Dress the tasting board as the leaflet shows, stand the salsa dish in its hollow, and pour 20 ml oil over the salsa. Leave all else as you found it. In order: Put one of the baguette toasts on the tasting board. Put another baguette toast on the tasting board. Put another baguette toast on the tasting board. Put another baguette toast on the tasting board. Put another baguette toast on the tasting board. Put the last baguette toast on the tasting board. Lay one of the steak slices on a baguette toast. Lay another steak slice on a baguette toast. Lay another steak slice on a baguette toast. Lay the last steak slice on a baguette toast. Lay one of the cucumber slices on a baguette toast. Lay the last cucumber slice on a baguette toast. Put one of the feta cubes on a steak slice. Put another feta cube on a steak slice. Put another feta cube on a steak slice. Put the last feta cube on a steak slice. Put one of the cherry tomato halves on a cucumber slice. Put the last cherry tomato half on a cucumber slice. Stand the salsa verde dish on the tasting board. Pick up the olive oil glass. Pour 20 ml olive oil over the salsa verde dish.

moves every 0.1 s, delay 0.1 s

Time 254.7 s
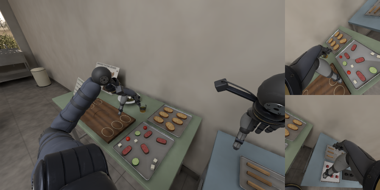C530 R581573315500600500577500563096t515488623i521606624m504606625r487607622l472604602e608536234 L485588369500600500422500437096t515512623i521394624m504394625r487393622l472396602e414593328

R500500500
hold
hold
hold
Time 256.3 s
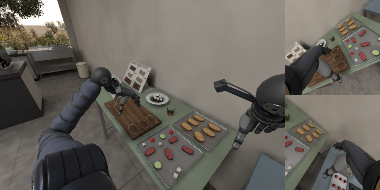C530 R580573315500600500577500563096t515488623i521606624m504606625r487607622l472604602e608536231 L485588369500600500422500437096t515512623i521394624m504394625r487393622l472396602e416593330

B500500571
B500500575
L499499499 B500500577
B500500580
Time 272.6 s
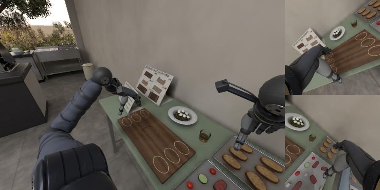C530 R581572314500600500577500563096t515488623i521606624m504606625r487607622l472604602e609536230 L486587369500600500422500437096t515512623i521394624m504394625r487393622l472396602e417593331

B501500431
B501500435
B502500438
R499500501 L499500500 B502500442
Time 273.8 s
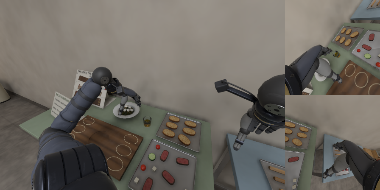C530 R581572314500600500577500563096t515488623i521606624m504606625r487607622l472604602e608536232 L485587369500600500422500437096t515512623i521394624m504394625r487393622l472396602e415593329

B500500483
R499500501 L499500500 B501500488
R499500501 L499500500 B501500494
hold
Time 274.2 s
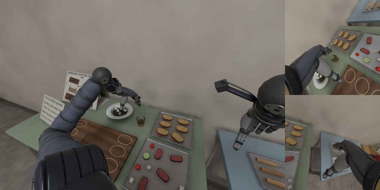C530 R581572315500600500577500563096t515488623i521606624m504606625r487607622l472604602e608536234 L485587369500600500422500437096t515512623i521394624m504394625r487393622l472396602e414593328

hold
hold
hold
hold
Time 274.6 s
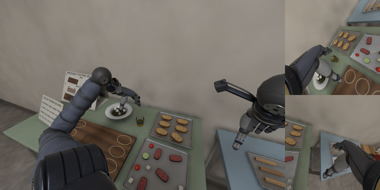C530 R581572315500600500577500563096t515488623i521606624m504606625r487607622l472604602e608536233 L485587369500600500422500437096t515512623i521394624m504394625r487393622l472396602e414593328

hold
hold
Li499500500m500513500r500505501
Li497500500m500539491r500528499l501515506
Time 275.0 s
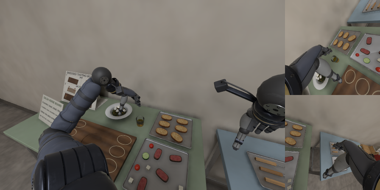C530 R580572315500600500577500563096t515488623i521606624m504606625r487607622l472604602e608536233 L485587369500600500422500437096t515512623i521394624m504394625r487393622l472396602e414593328

Li495500500m501556468r501560477l505546502
Li495500500m502546454r502559452l507563477
Lm502523460r505534448l506547454
Ll504518458
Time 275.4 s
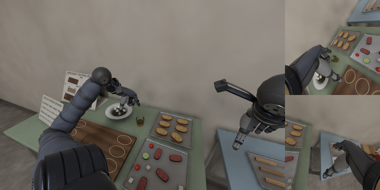C530 R580572315500600500577500563096t515488623i521606624m504606625r487607622l472604602e608536233 L485587369500600500422500437072t515512623i516395624m505454587r490458587l477454594e414593328

Ll500500480
Lm500500498r500499497l501500496
Ll501500497
Ll501500498
hold
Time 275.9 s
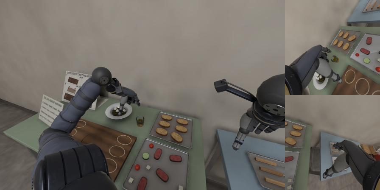C530 R581572315500600500577500563096t515488623i521606624m504606625r487607622l472604602e608536233 L485587369500600500422500437072t515512623i515395624m506456574r490460566l479461561e414593328

Ll500500499
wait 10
L501501501
L503504503499499499500
L505508506498498498500e506508501
L508513510497497497500e510513501
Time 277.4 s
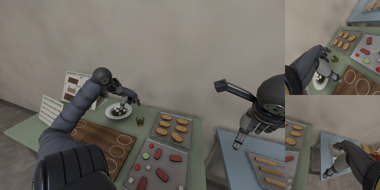C530 R581572315500600500577500563096t515488623i521606624m504606625r487607622l472604602e608536233 L486589370501600499423500436072t515512623i515395624m506456574r490460566l479461560e415594328

L512517512496497496500e512515501
L516521513495497495500e514517502
L520524514495497495500e518519503
L526527514495497496500e522519504
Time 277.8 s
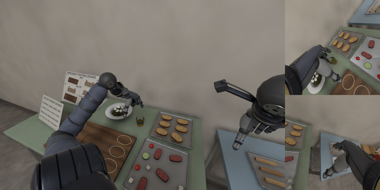C530 R581572315500600500577500563096t515488623i521606624m504606625r487607622l472604602e608536233 L492597375508599492426500433072t515512623i515395624m506456574r490460566l479461560e421601329

L532529513496498496500e525519505
L538530512496499496500e528520505
L543530509496499497500e532518506
L547529505497500498500e534516507
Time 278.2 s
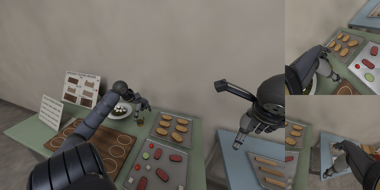C530 R581572315500600500577500563096t515488623i521606624m504606625r487607622l472604602e608536233 L507610381513598485428499431072t515512623i515395624m506456574r490460566l479461560e434609332

L551527502499502499500e536514507
L552524499500503500500e536511508
L552520497501504500500
L550516495502504500500
